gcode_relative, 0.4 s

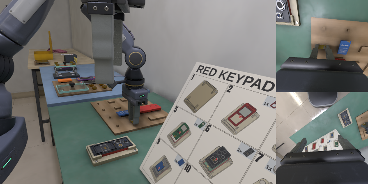R 443 -43 287, 0 0 -100, 0 100 0, 110. L 473 313 27, 0 0 -100, -46 89 0, 25. Base. Camera 481 -317 336, 1 95 -31, 100 0 3

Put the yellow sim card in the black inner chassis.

T2 G91 G1 X-4.3 Y-11.2 Z24.2 A0.0 B0.0 C0.0 S23.1
